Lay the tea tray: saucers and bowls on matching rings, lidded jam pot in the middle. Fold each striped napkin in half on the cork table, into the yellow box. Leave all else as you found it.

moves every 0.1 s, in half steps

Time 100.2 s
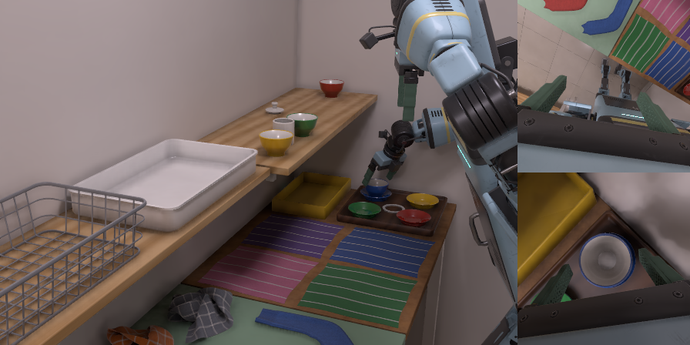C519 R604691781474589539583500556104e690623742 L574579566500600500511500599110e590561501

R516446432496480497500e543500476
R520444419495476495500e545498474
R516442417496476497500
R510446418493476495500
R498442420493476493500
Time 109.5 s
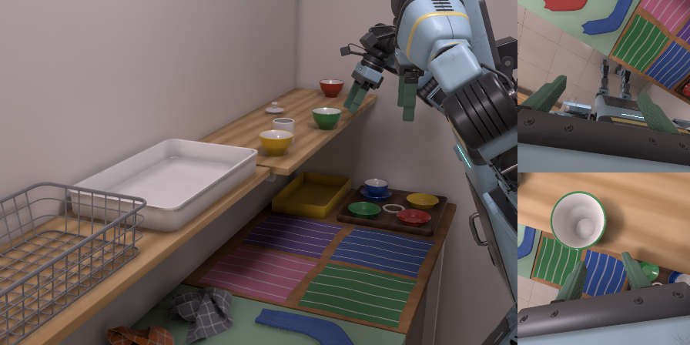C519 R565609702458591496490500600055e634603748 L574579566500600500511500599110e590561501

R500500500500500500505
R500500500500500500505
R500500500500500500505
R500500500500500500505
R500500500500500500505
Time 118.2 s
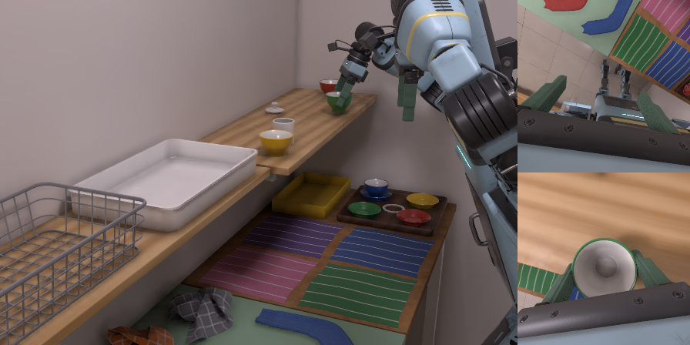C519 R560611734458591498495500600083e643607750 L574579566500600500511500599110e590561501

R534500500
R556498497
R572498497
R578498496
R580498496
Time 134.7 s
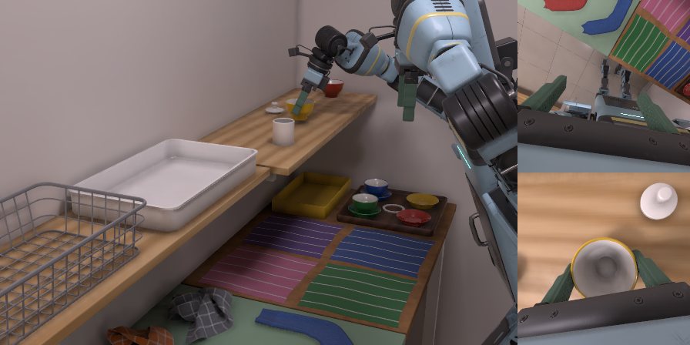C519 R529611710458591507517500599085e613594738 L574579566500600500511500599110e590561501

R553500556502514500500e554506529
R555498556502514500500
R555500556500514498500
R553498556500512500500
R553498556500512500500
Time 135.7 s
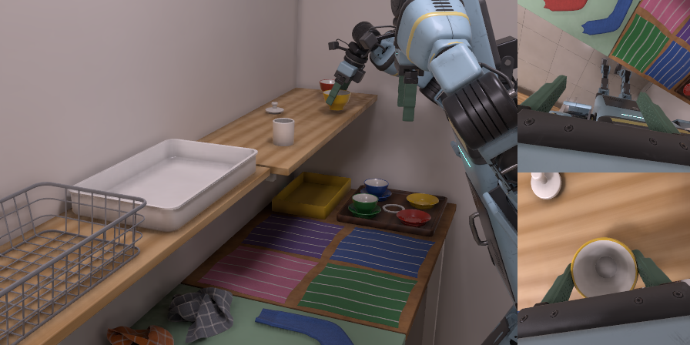C519 R560611741462591518543500590085e641603750 L574579566500600500511500599110e590561500

R530498530
R514500514502504500500
R505500505
hold
hold
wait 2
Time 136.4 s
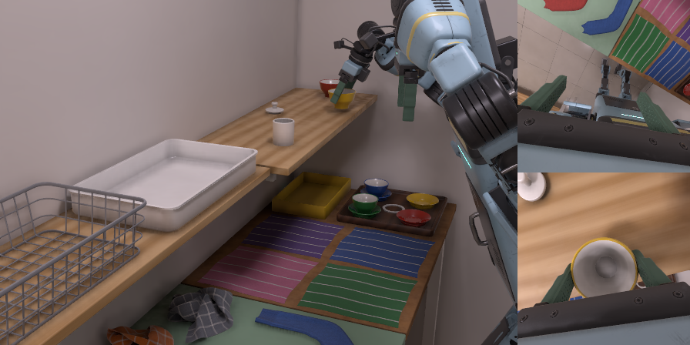C519 R563611744462591519545499589085e645604750 L574579566500600500511500599110e590561500

R504500500
R520500501500502500500
R537498505498506500500
R556498511498508500500
R570498513500510500500
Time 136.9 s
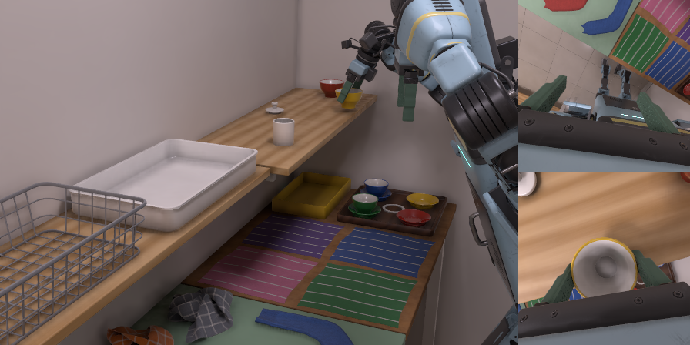C519 R571611745463591520548500588085e650607751 L574579566500600500511500599110e590561500

R578498514500512500500
R576498513500512498500
R558498511500510498500
R535500508500506500500
R527502505500504500500
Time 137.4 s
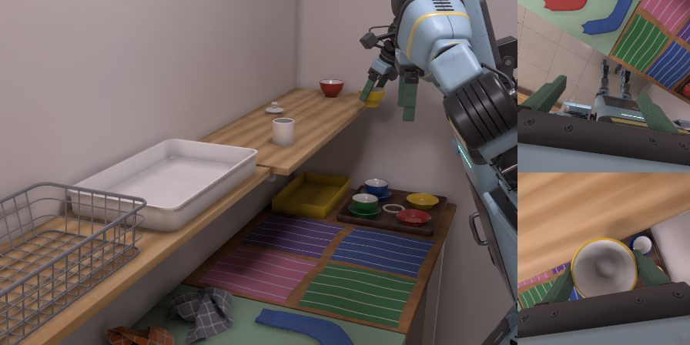C519 R588611748465591524556500583085e662612751 L574579566500600500511500599110e590561500

R525500503500504498500
R527498505500504498500e522500497 Le502500500
R531500506500506500500e533498494
R548510510500508500500e553504489
R558520513500510500500e572504483
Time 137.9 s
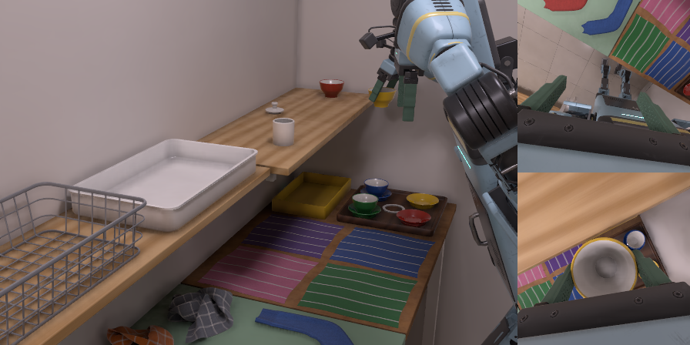C519 R597612750467591526561500579085e670613749 L574579566500600500511500599110e590561500

R554538515500510500500e586502475
R546554514498508500500e596494466
R538564515498508500500e592494462
R536568516500508500500e578502462
R536572516500508500500e566514463
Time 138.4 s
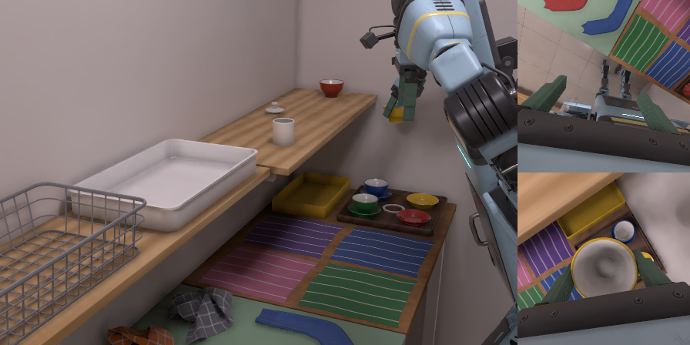C519 R608625753469591528567500574085e694613740 L574579566499600500511500599110e590561501

R536572516500508500500e556520465
R534570516500508500500
R534570514500508500500
R536570514500508500500
R536570514500508500500e540516465
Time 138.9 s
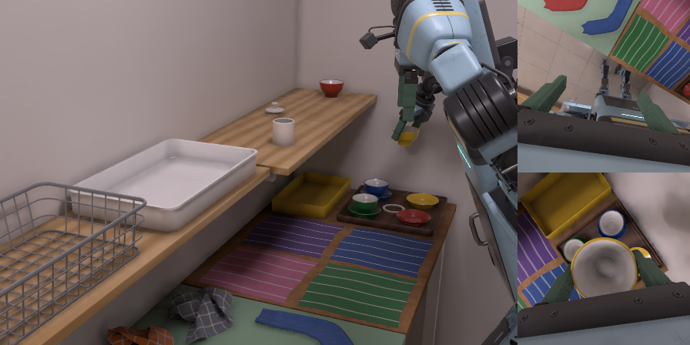C519 R619647758471591530573500569085e708617730 L574579566500600500511500599110e590561500

R533570510500508500500e532518468
R531572504500508500500e530516468
R530574498500508500500e528514468
R530572496502508500500e525512471
R530572494500506500500e525514471
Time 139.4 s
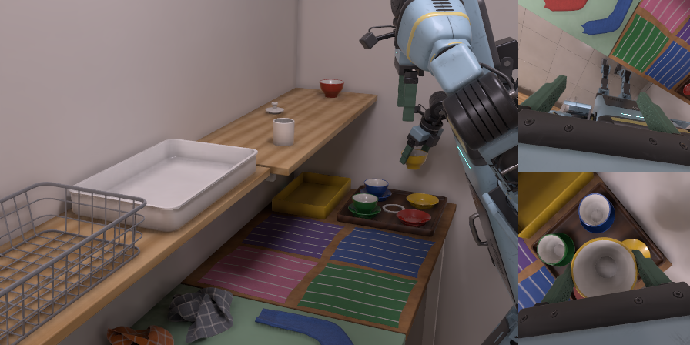C519 R627665759473591532577500564085e716621721 L574579566500600500511500599110e590561501

R528574495500506500500e521516473
R528574495500506500500e515506478
R525568493500506500500e509480489
R521554493500506500500e504468498
R516538496e498474502
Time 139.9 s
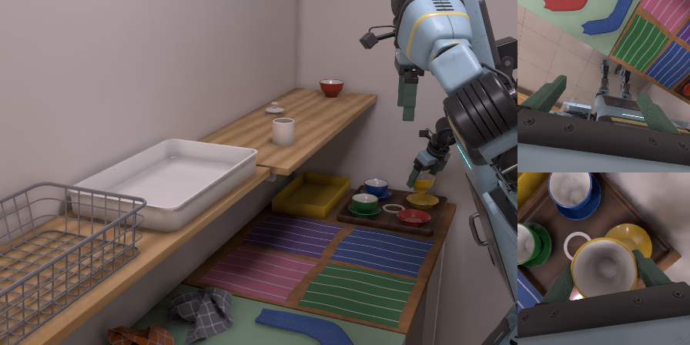C519 R634686757475591534581500559085e720620717 L574579566500600500511500599110e590561500

R508520499e499476504
R504508500e495480507
Re497488504
R500498500500502500500
hold
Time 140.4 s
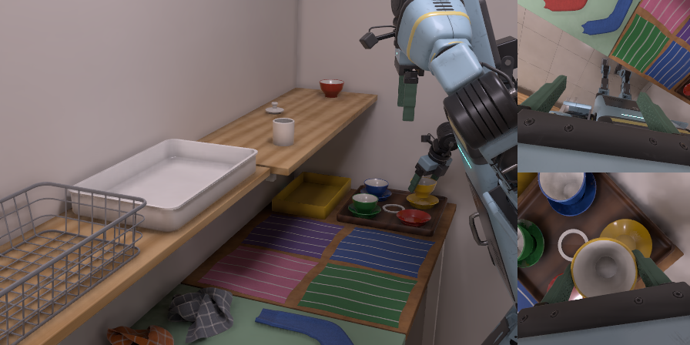C519 R636689757476591534582500558085e719616718 L574579566500600500511500599110e590561500

hold
R501502506
R503506512e493482507
R509512527e491470511
R513516541e488478514
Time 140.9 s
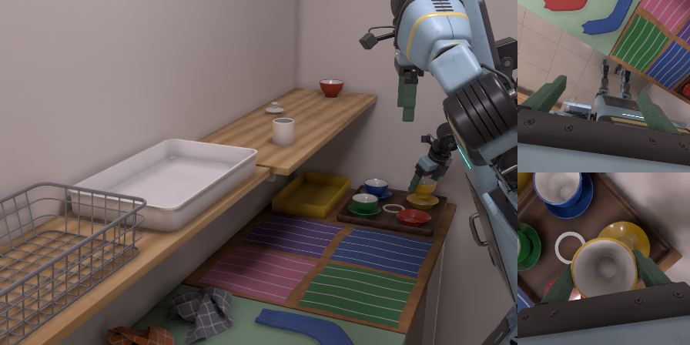C519 R636690760476591534582500558085e718612719 L574579566500600500511500599110e590561501

R514518547e491494511
R513522543
R509524527
R505526511
R502522504
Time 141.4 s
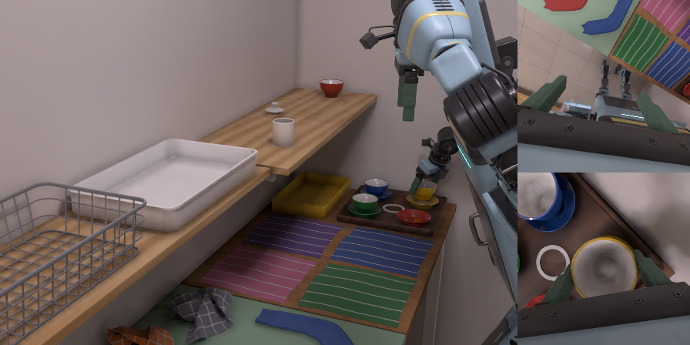C519 R639696769475591534582500558085e716613722 L574579566500600500511500599110e590561500

R500516500
R500512500
R500510500
R500506500
R500504500
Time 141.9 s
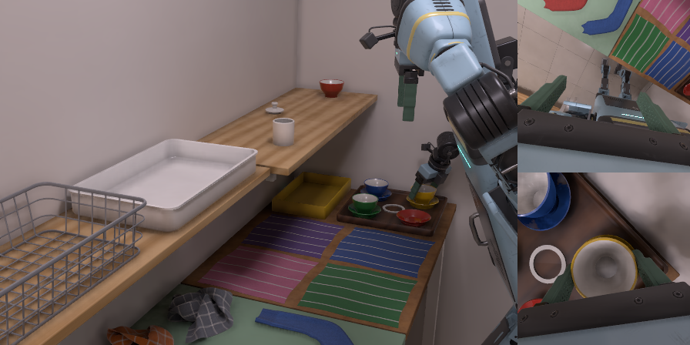C519 R639700769475591534582500558085e715614723 L574579566500600500511500599110e590561500

hold
hold
hold
R500500500500500500519
hold
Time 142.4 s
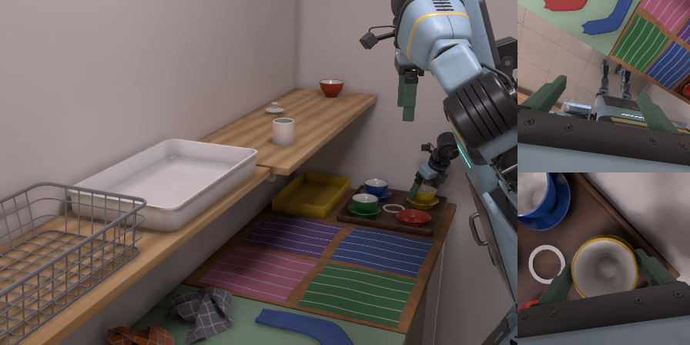C519 R639700769475591534582500558100e715615723 L574579566500600500511500599110e590561500

hold
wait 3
R500498500
R500492498
R502480498
R502470498
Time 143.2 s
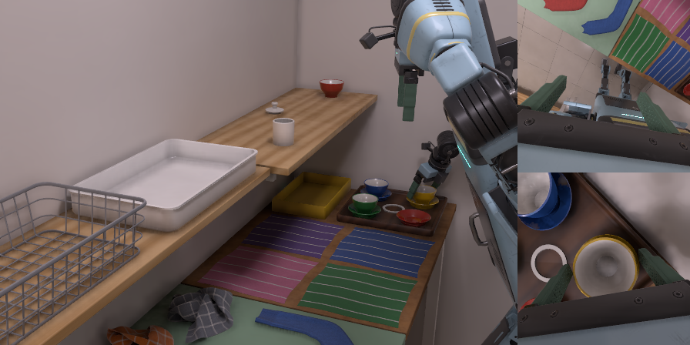C519 R639698769476591534582500558104e716613722 L574579566500600500511500599110e590561500

R501460496
R499452494500498500500e510480487
R491438495e507478489
R479426497500496498500e501472496
R471416498500496498500e494470503
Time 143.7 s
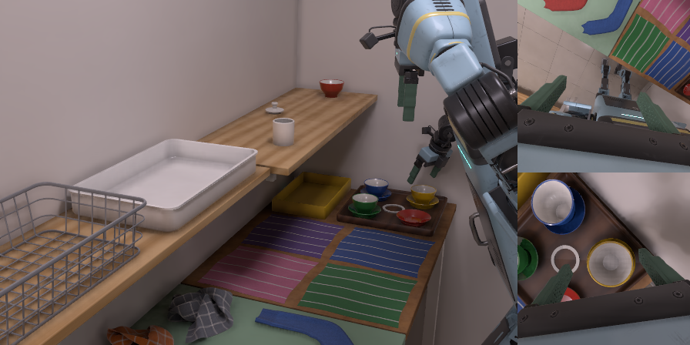C519 R638683768475591534581500559104e717607720 L574579566500600500511500599110e590561500

R467410496498496500500e491472505
R467408496498496500500e491474505
R467408496498494500500e487478510
R468408498500494500500e485482512
R468408500500496500500e482482516
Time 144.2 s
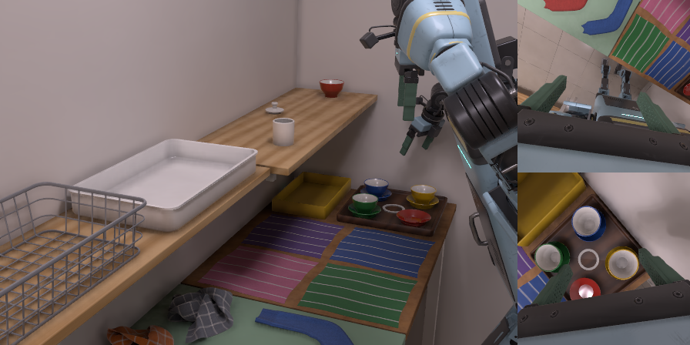C519 R629657767474591532578500563104e715600722 L574579566499600500511500599110e590561500

R468410500500496500500e476484519
R468408502500496500500e474484521
R468410504500496500500e471484524
R469408506500496500500e467484526
R469410506500496500500
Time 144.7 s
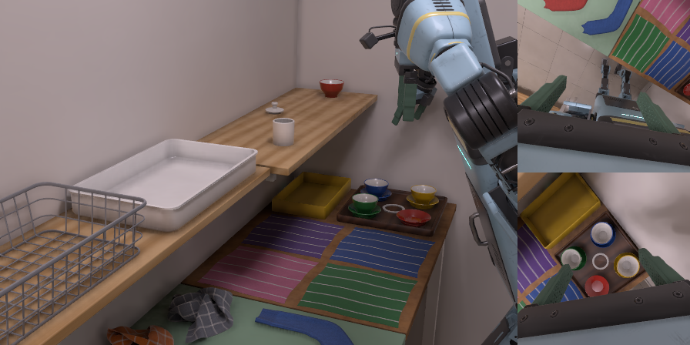C519 R620631767473591531576500566104e707595728 L574579566500600500511500599110e590561500

R466410504500496502500
R466408504502496502500
R467410506502496502500
R459422513500496500500
R450438520500496500500
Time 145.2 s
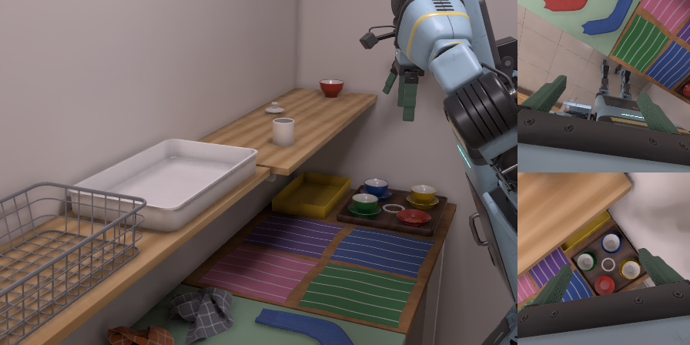C519 R611607769471591530573500568104e694589735 L574579566500600500511500599110e590561500

R434462533
R423480544
R419492546500498500500
R423494544e417504527
R431496543502498502500e428498517
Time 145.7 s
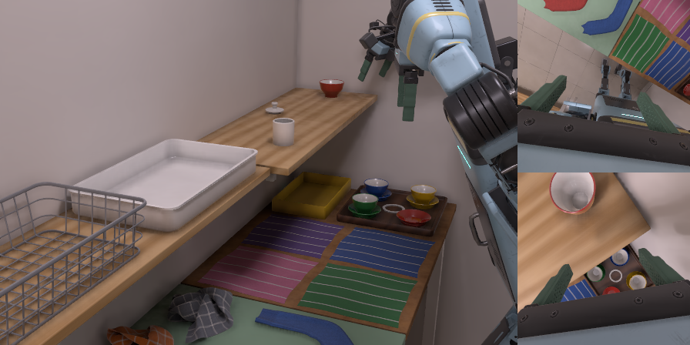C519 R593600778471591529571500570104e672587744 L574579566500600500511500599110e590561501

R437498540e442474501
R438496538e448450488
R438496538e444448485
R440498540
R446506537
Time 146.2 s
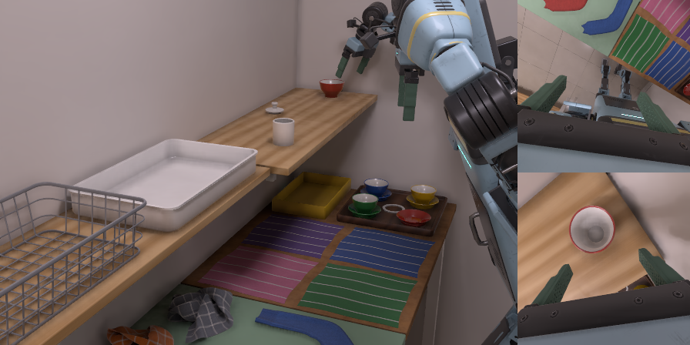C519 R574600790471591529571500571104e655577742 L574579566500600500511500599110e590561500

R452508534
R460508531
R465506527
R478504517
R489502509
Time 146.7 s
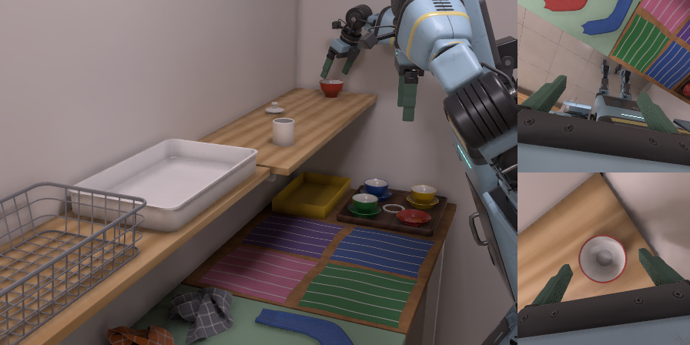C519 R564602797470591529570500571104e642575740 L574579566500600500511500599110e590561500

hold
hold
hold
R498502500
R496504500
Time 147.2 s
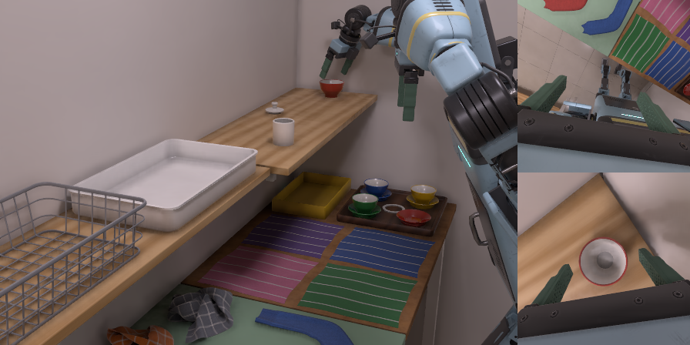C519 R563602797470591529570500571104e641575740 L574579566500600500511500599110e590561500

R492512503
R491518505
R491524505
R492526503502500500497
R494528501
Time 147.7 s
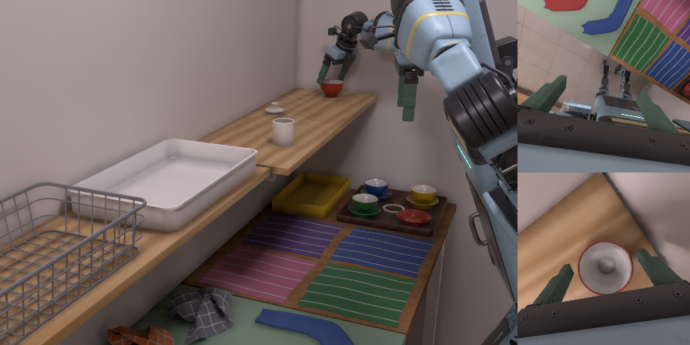C519 R561608798470591530570499571101e640576741 L574579566500600500511500599110e590561500

R498526500
R500524500
R500522500
R500516500
R500508500
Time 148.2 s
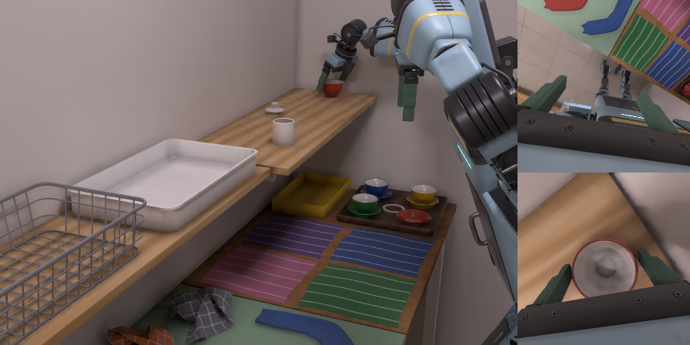C519 R561613799470591530570499571101e641579742 L574579566500600500511500599110e590561500

hold
hold
R500500500498500500493
hold
R500500500500500500493
R500500500502500500493
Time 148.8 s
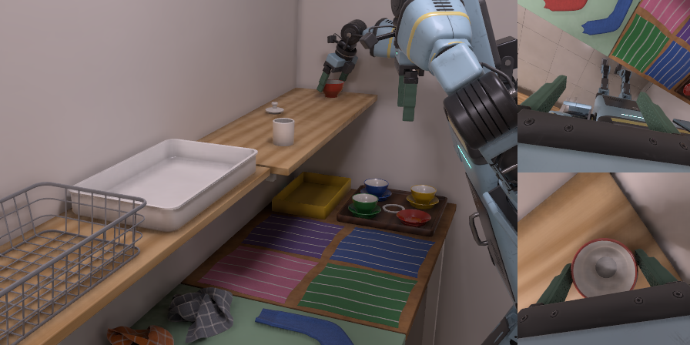C519 R561614799470591530570500571094e641579742 L574579566500600500511500599110e590561500

hold
R500500500500500500493
R500500500498500500493
hold
R500500500500500500500
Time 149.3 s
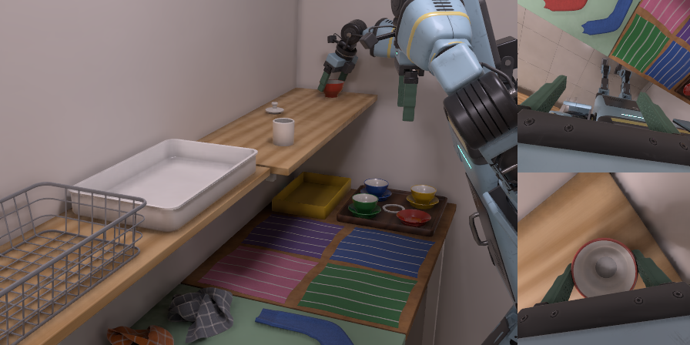C519 R561614799470591530570500571085e641579742 L574579566500600500511500599110e590561500

R500500500500500500493
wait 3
R500498498
R502492498
R503488496
R507486491500498500500
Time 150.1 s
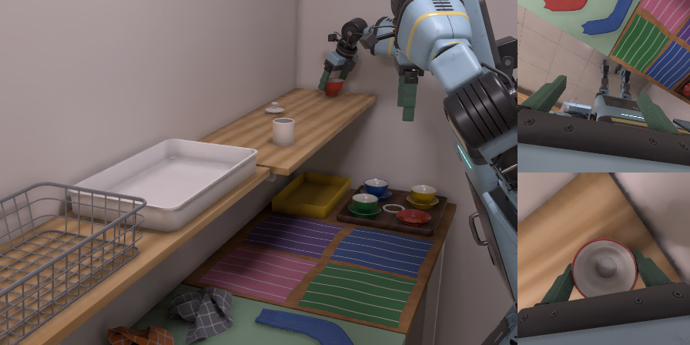C519 R561612798470591530570500571085e642578742 L574579566500600500511500599110e590561500

R512488482500494500500
R523492471500492500500
R529498460500488500500
R532500454498486500500e554530515
R532500454498486500500
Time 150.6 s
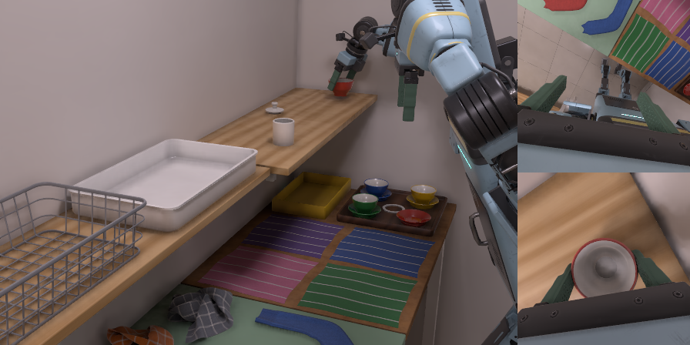C519 R568611788467591526563500578085e653582744 L574579566500600500511500599110e590561500

R532500454500486500500
R532500454500486500500
R531500456498486498500
R526498463498488498500
R517498476
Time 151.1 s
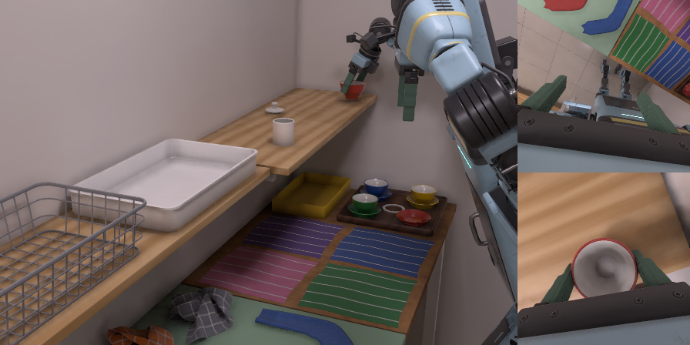C519 R576610777464591522553500585085e664591747 L574579566500600500511500599110e590561500

R509500489500498500500
R503502496500498500500
hold
hold
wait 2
R504498498
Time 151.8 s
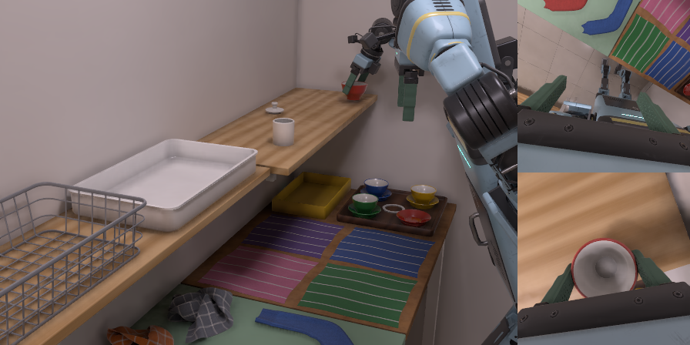C519 R577611776464591522553500585085e665592747 L574579566500600500511500599110e590561500

R513498488500496500500
R524498479500492500500
R538496467500486500500
R551496455500484500500
R558496450500482500500
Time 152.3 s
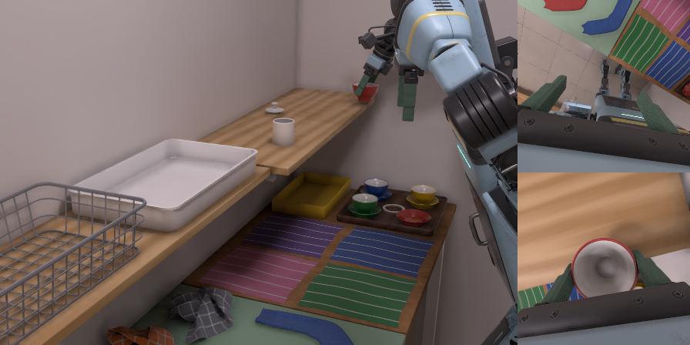C519 R587610768461590518543500590085e675593745 L574579566500600500511500599110e590561500

R560498450500480498500
R558500450500480498500
R556502451500482500500e559506474
R553512455500482500500
R546524462498482498500
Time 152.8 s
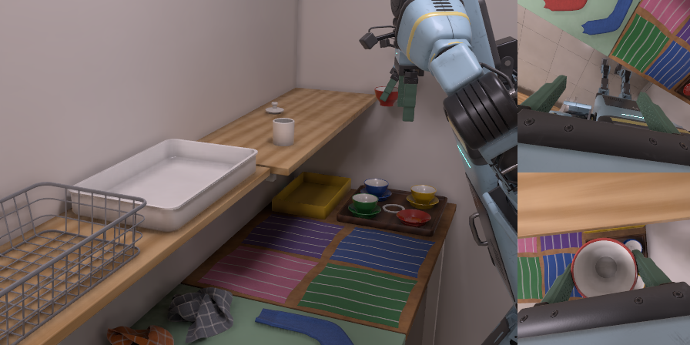C519 R602612755459590512526500596085e693593738 L574579566500600500511500599110e590561500

R537542471498482498500
R528558478500484500500
R524568481500486500500
R524570483500486500500
R524570483500484500500
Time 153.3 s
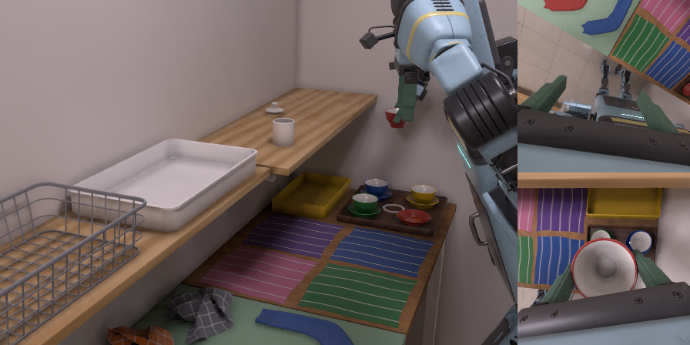C519 R609630749458591505512500599085e704598731 L574579566500600500511500599110e590561500

R524570481500484500500e532526480
R524570481500484500500e528526480
R524570483500486500500e526520479
R522570483500486500500e524518479
R522570481502486500500e520516481
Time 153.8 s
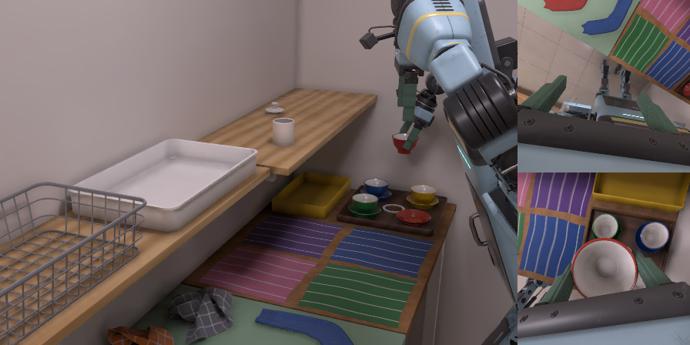C519 R615650744457590498497500600085e712604725 L574579566500600500511500599110e590561501

R520570481502488498500e516514486
R518570480500490498500e515512488
R515572478500492500500e511512489
R515572478500492500500e511510491
R515572478500492500500e507510493
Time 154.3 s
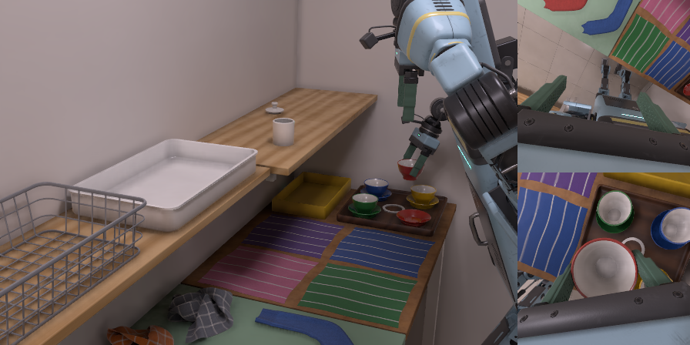C519 R620670738458591495488500599085e716607722 L574579566500600500511500599110e590561500

R513570478500492500500e504510498
R513570478500492500500e500512500
R514564480500494500500e500510500
R510552483500494500500e498508502
R506536487e495504505
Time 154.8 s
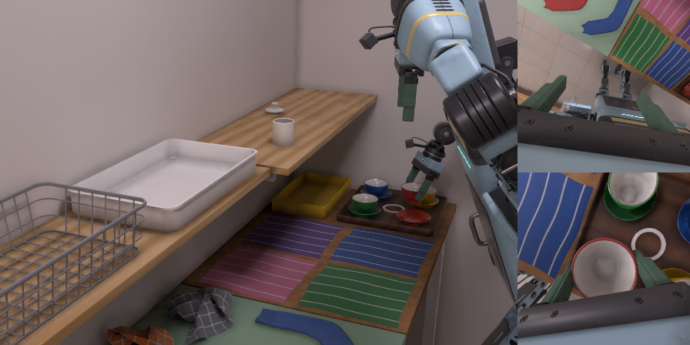C519 R622687733458590492481500598085e716610722 L574579566500600500511500599110e590561500

R505520493500498498500e498504502
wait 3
R500500500
hold
hold
R500502500
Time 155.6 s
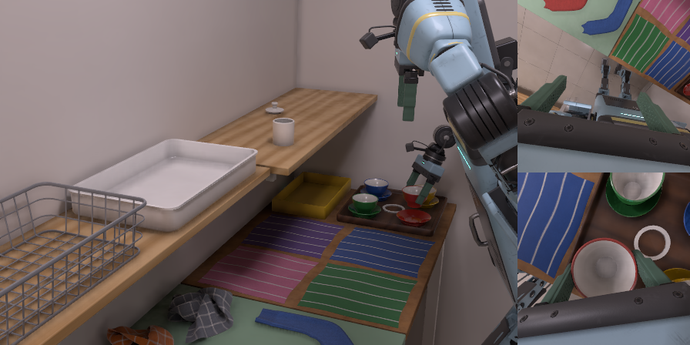C519 R623688732459591492481500598085e716611722 L574579566500600500511500599110e590561501

R500506498
R500514496
R499520494
R499524492500500502500
R499526492
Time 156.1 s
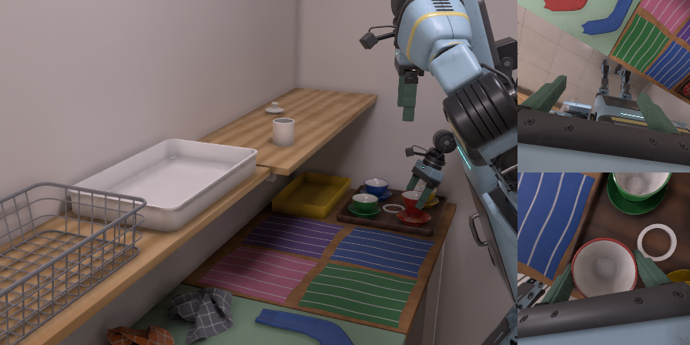C519 R623693731458591492481500598085e715612723 L574579566500600500511500599110e590561501

R497526492
R499524492
R500518496
R500512498e498510502
R500510500e498508502
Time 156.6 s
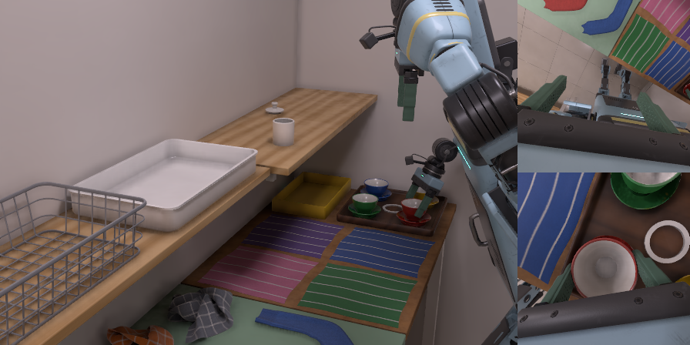C519 R622698729458590492481500598085e713614725 L574579566500600500511500599110e590561501

R502510500e498504502
R500506500e498502502
Re500504500
R500500500
hold
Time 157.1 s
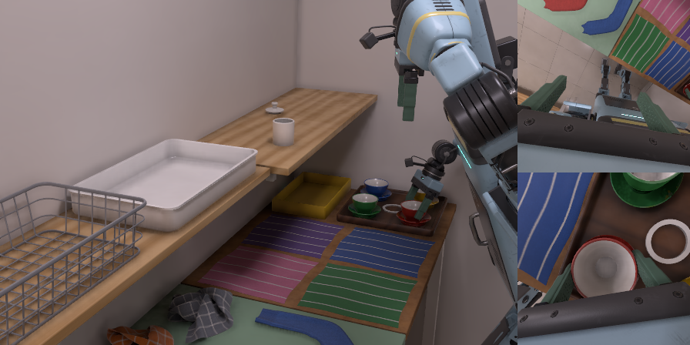C519 R622700729458590492481500598085e713615725 L574579566500600500511500599110e590561500

hold
R500500500500500500519
hold
hold
hold
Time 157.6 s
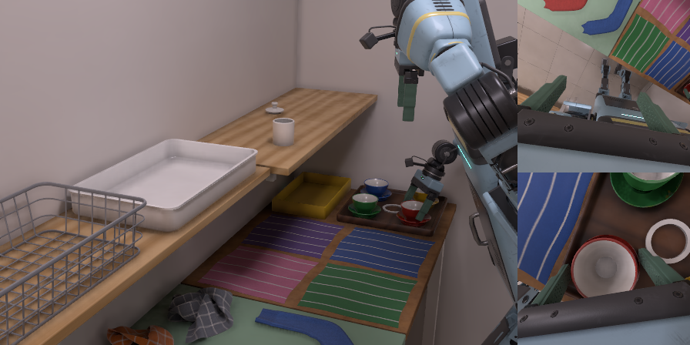C519 R622700729458590492481500598104e713615725 L574579566500600500511500599110e590561500

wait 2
R500498500
R500492500
R500480500
R500468500
R498460500
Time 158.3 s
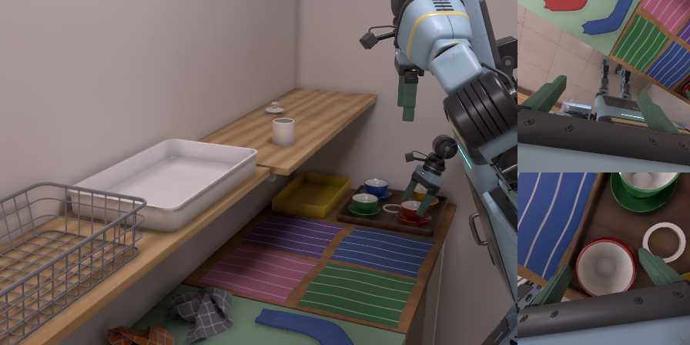C519 R622695729458590492481500598104e714613724 L574579566500600500511500599110e590561500

R492456501500500498500
R474448503500504496500e487492512
R455442508501508494500e473502528
R439438510501510492500e451502546
R432436507501510490497e439500556
